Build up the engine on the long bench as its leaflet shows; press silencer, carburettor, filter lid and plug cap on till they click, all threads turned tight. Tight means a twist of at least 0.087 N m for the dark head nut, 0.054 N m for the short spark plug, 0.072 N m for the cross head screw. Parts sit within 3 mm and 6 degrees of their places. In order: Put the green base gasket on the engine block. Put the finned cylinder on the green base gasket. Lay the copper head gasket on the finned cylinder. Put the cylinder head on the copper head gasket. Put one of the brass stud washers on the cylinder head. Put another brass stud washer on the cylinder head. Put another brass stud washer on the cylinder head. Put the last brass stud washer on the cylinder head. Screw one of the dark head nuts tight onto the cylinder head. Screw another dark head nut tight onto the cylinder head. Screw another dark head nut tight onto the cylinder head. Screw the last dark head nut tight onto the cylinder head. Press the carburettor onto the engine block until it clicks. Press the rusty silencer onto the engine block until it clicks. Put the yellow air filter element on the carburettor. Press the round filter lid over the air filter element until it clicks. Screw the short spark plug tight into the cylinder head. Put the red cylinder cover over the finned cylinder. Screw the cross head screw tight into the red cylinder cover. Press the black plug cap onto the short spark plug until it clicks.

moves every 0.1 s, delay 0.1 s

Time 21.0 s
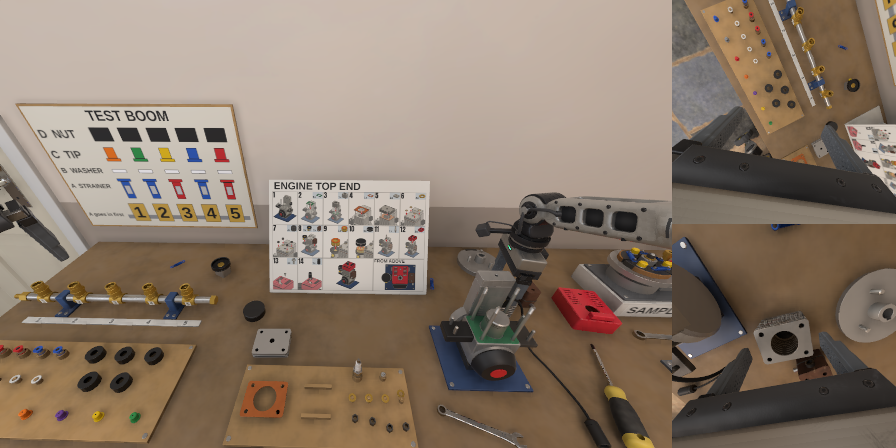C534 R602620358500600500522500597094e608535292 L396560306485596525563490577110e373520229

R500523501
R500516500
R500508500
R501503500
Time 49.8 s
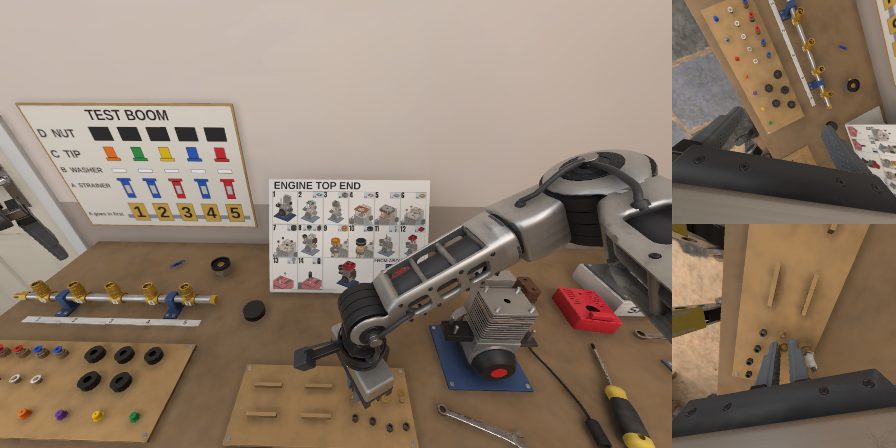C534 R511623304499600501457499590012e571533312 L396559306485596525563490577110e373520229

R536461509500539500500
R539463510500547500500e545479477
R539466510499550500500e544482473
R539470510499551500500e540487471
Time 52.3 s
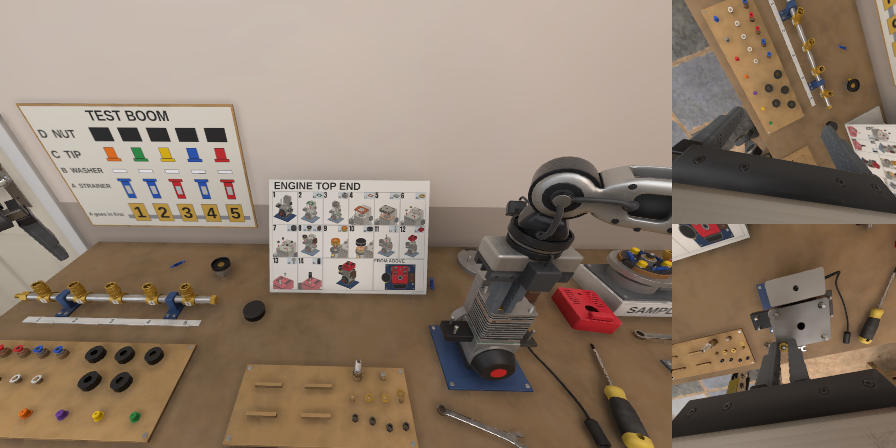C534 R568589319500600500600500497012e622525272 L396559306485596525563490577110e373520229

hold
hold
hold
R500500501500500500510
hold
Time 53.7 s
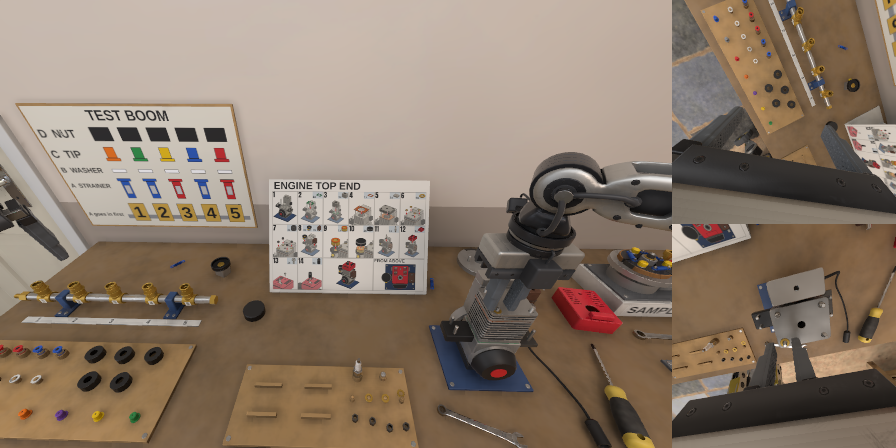C534 R567586319500600500600500497022e621524272 L396559306485596525563490577110e373520229

R459513488500484500500e483488526
R452524485500476500500e474488535
R450531484500470500500e470493539
R450535484500465501500e464499541
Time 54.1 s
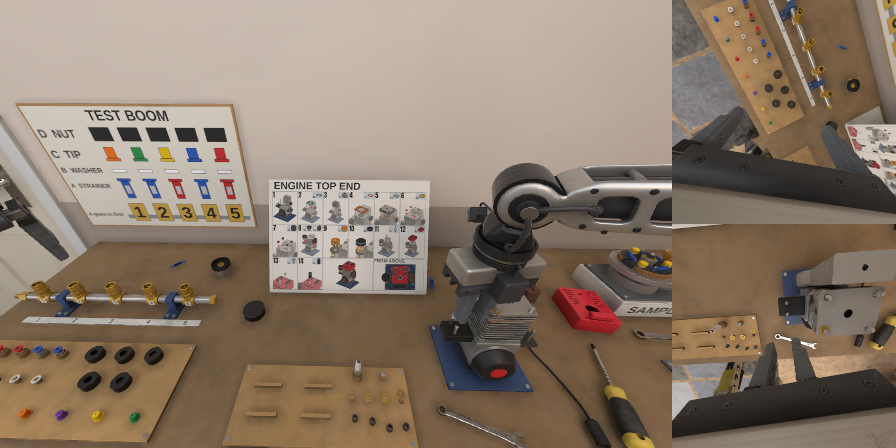C534 R552590314501600500598499519022e614520282 L396559306485596525563490577110e373520229

R451537485500463501500
R453539485500464500500
R455540485500467501500
R460540487500473501500
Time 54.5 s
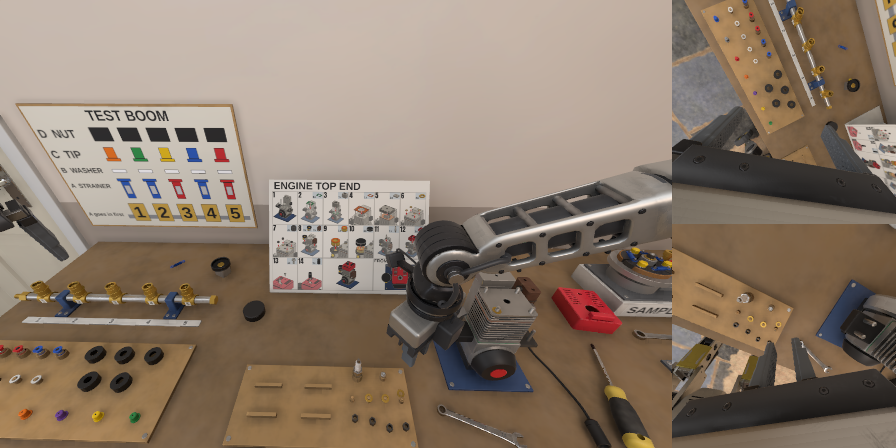C534 R531606308501600500575499566022e596522300 L396560306485596525563490577110e373520229

R466538490500480501500e458522521
R477530494500489501500e471518513
R489520497e484513506
R496510499
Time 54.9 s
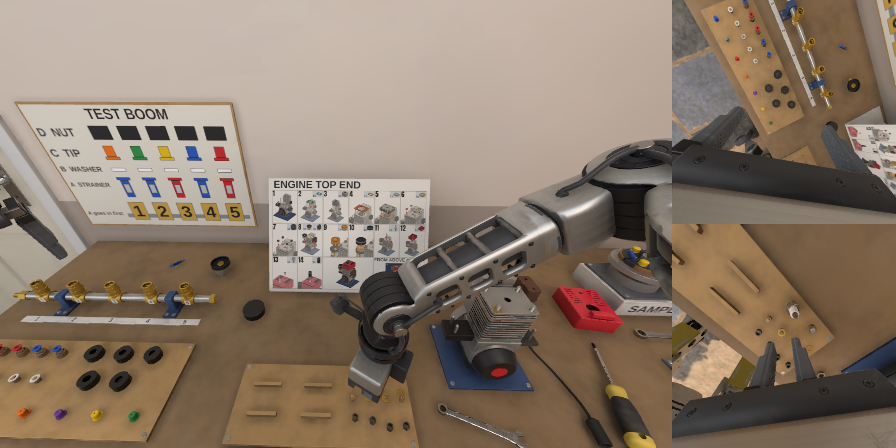C534 R517621303500600499552500585022e579530310 L396559306485596525563490577110e373519229

hold
hold
hold
R501503500
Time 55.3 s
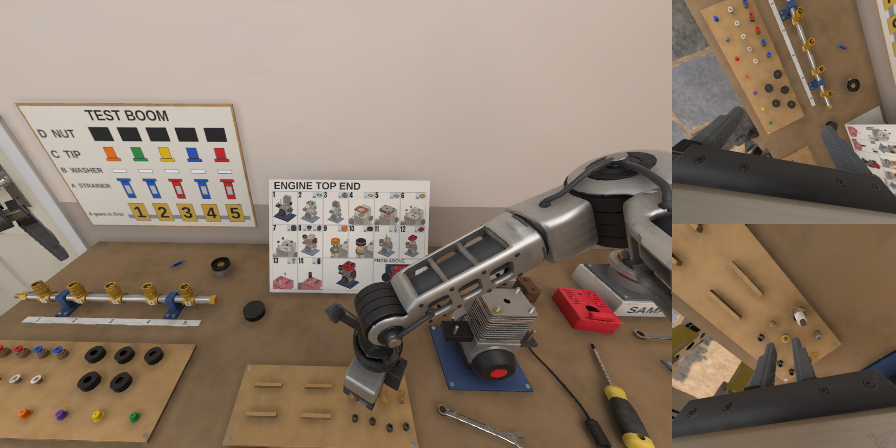C534 R515624303500600500552500586022e577532311 L396559306485596525563490577110e373520229

R501508501
R501513502
R501515501501500500500
R501511501
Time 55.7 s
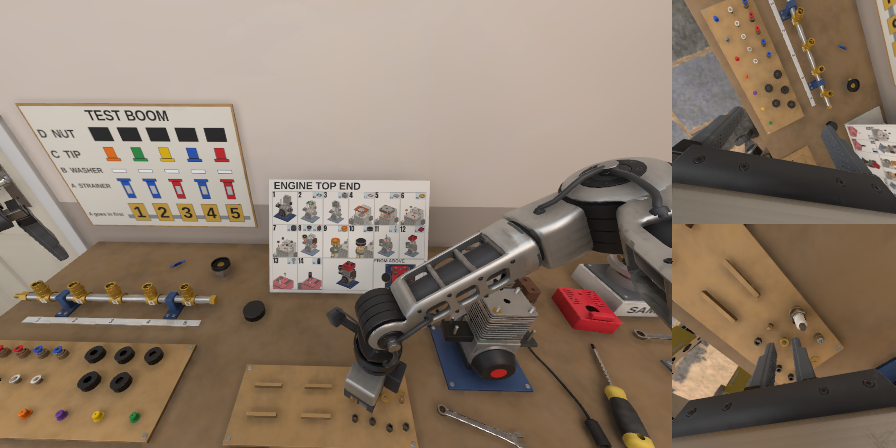C534 R516628303500600500552500586022e577534311 L396559306485596525563490577110e373520229

R500506500
R500503500
hold
hold
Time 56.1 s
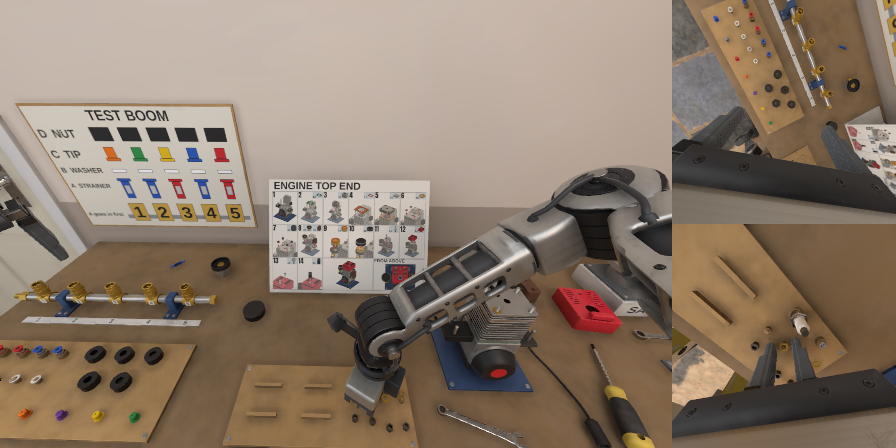C534 R516631303500600501552499586022e576536311 L396559306485596525563490577110e373520229

R500500500500500500485
hold
hold
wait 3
R500494500
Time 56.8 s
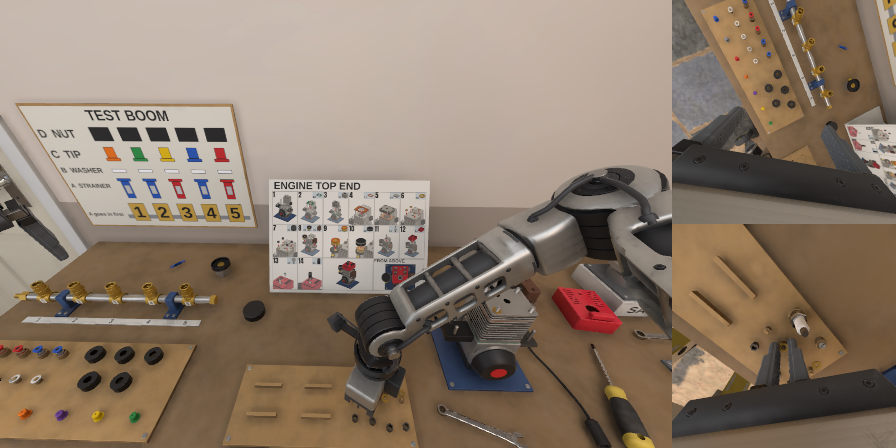C534 R516631303500600501552499586012e576536311 L396559306485596525563490577110e373520229

R501485500500501500500
R504472502500503500500
R510460504500505500500e518472492
R520453507499511500500e528467486
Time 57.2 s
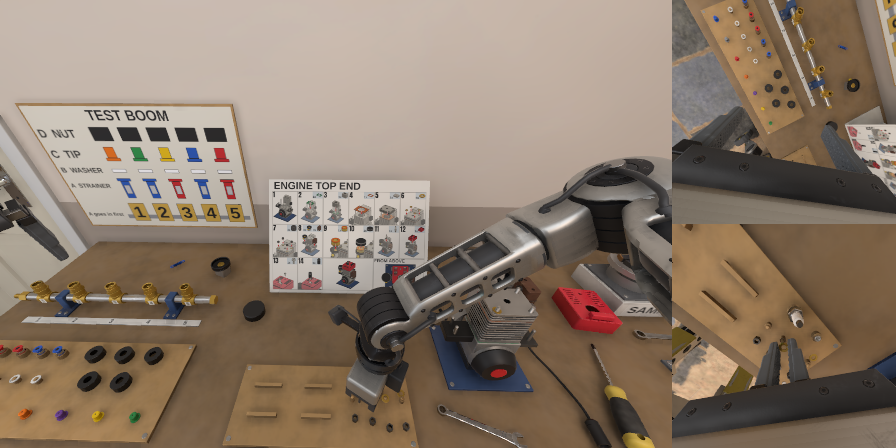C534 R517624304500600501554499584012e579533310 L396559306485596525563490577110e373520229

R529451511499517500500e539471478
R537455515500522500500
R543460516500525499500
R546464518499527499500
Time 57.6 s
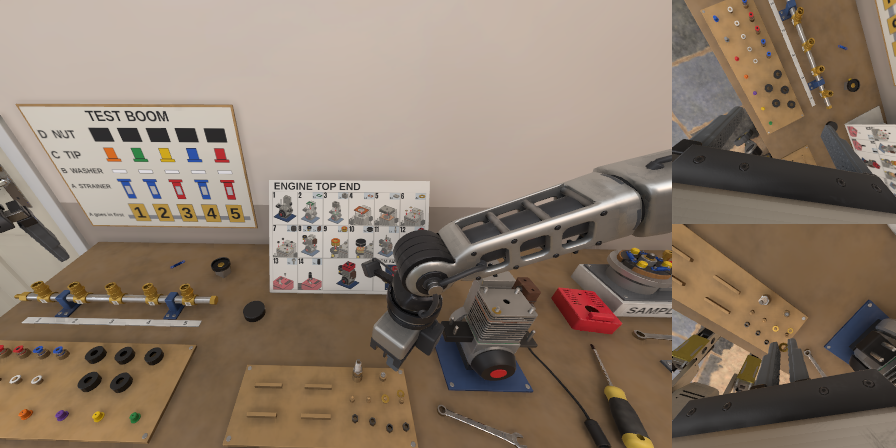C534 R528604308499600501572500570012e595521301 L396560306485596525563490577110e373520229

R549468519499528500500
R552473521500528500500
R554476521500527499500
R555480522499525499500e522506469
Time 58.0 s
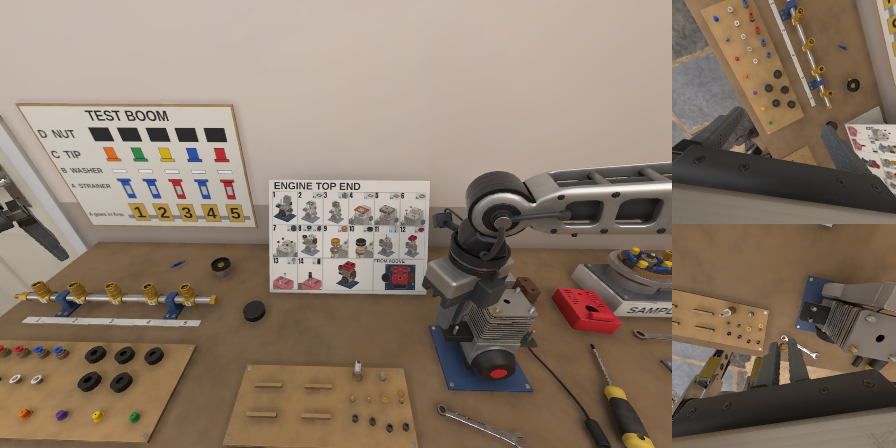C534 R549590316499600501593501536012e613520284 L396560306485596525563490577110e373520229

R555484523499522499500e518507473
R554490522500518499500e513509479
R549496519500513499500
R535504514500507499500
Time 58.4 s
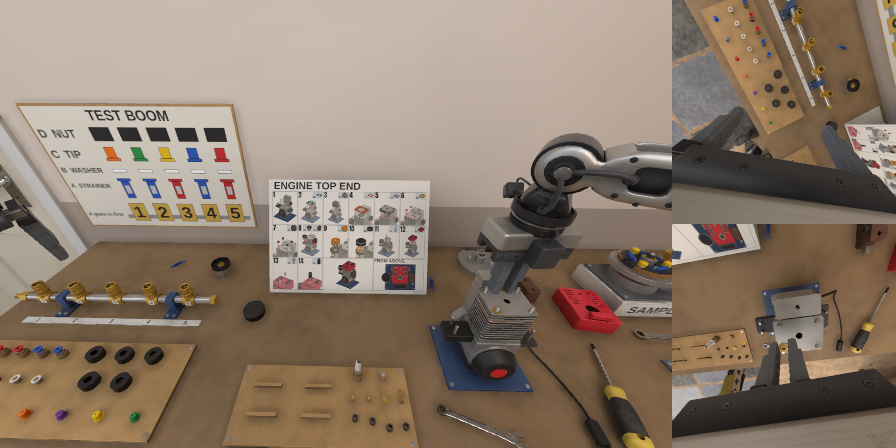C534 R572582325499600500600501504012e621523272 L396559306485596525563490577110e373520229

R520508508
R509507504
hold
hold
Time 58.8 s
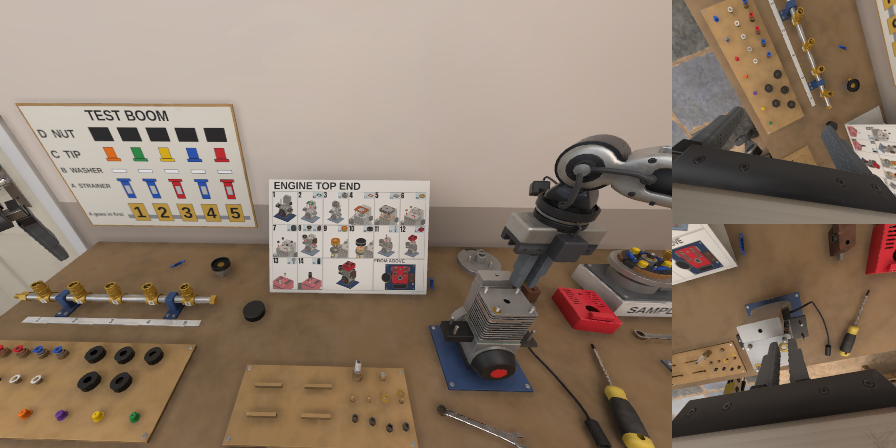C534 R582584329499600500600501498012e623526269 L396559306485596525563490577110e373520229

hold
R500504500
R500508500
R500509500
R500508500
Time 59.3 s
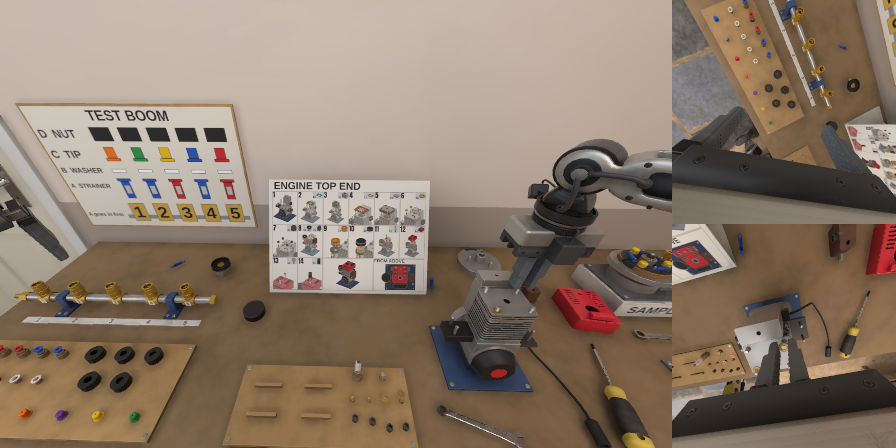C534 R582586329500600500600500498012e623526270 L396560306485596525563490577110e373520229

R500507500
R500506500
R500505500
hold
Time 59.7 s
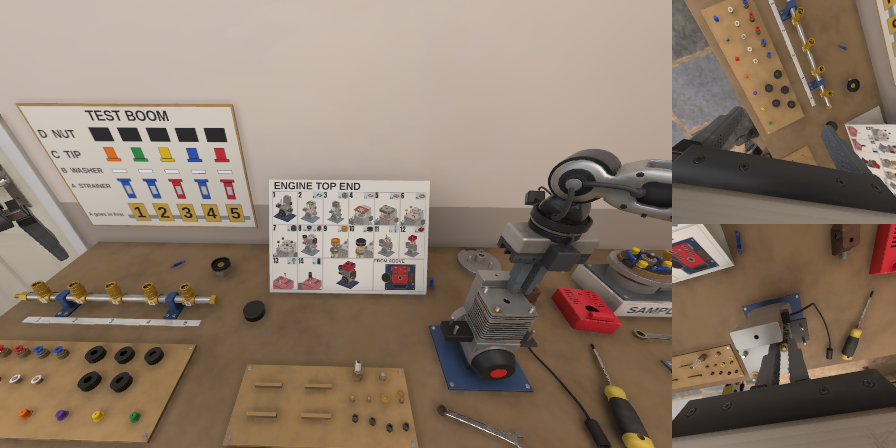C534 R582589329500600500600500498012e623526270 L396559306485596525563490577110e373520229

hold
R500500500500500500510
hold
hold
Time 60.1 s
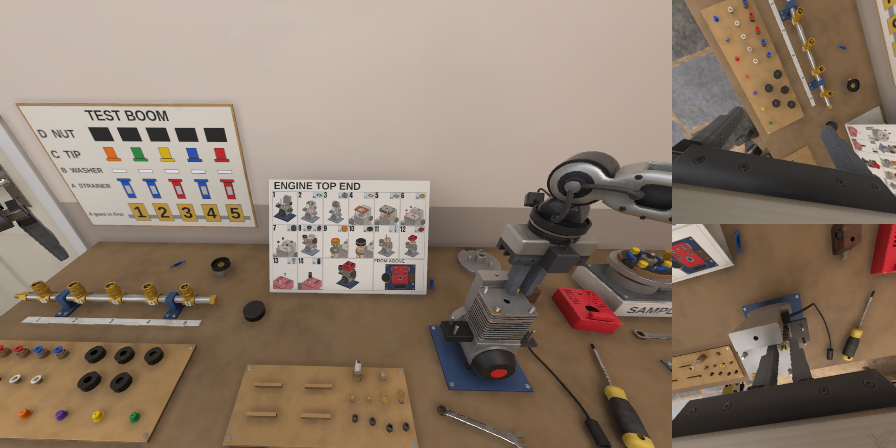C534 R582589329500600500600500498022e623527270 L396559306485596525563490577110e373520229

hold
R500495500
R499489499
R493482497
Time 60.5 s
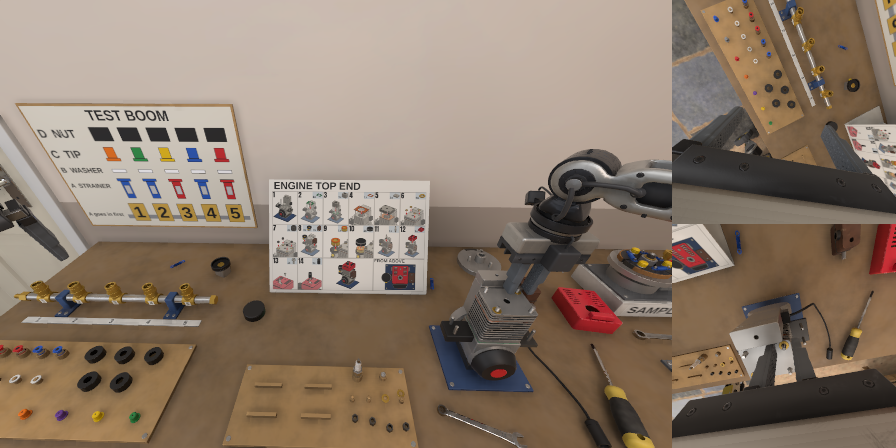C534 R582588329500600500600500498022e623526270 L396559306485596525563490577110e373520229

R483479493500498499500
R467481485500491499500
R453488479499485500500
R448501476499479500500
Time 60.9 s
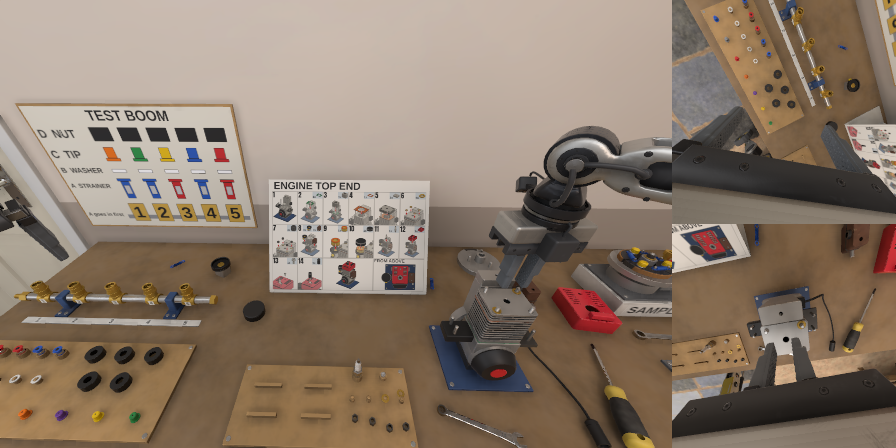C534 R572580325500600500600500507022e622524271 L396559306485596525563490577110e373520229

R447514476500475500500
R449525477500473501500
R452533478499471501500
R456540480499470501500
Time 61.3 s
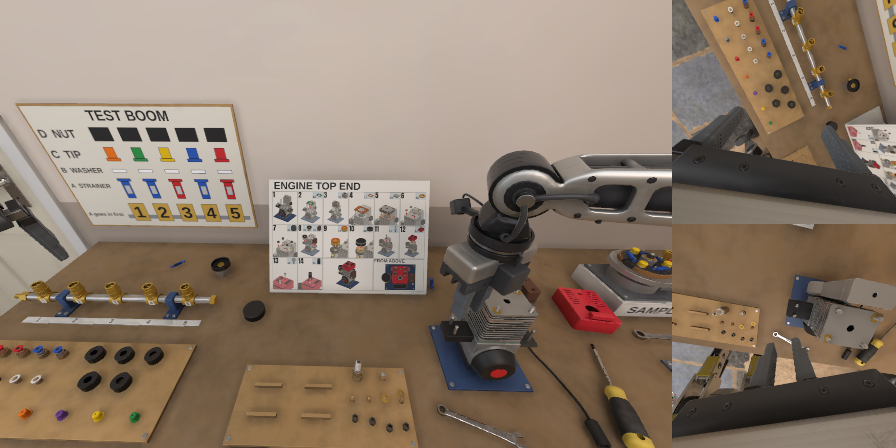C534 R550587315501600500590499543022e615520282 L396559306485596525563490577110e373520229

R460544482500471501500
R463547483500473501500e465511534
R465549484500476501500e461515533
R470548487500481501500
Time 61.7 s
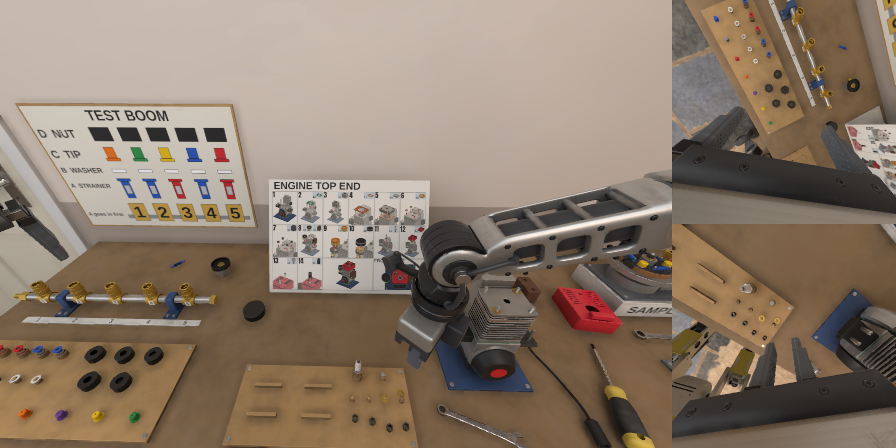C534 R533606307501600500565500576022e601523297 L396559306485596525563490577110e373520229

R476545489500487501500
R484534493500493501500
R492522496
R497511499
